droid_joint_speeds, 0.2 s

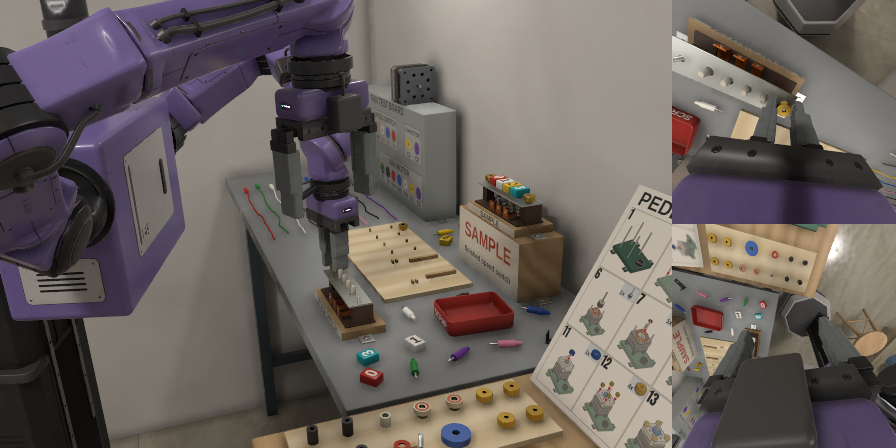R joints 155 54 53 110 87 121 -126, 410 -246 313, 1 0 -100, -76 -65 0, 94. L joints 125 37 52 124 86 75 -94, 396 120 72, 0 0 -100, -56 83 0, 23. Torso joints 698. Base. Camera 442 -968 545, -3 94 -35, 100 1 -6

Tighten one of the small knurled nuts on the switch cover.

[0.00, -0.01, 0.00, 0.00, 0.00, 0.00, 0.00, 0.00, -0.03, 0.02, 0.03, 0.00, -0.04, 0.03, 2.09, 0.76, 0.000, 0.000, 0.000, 0.00]
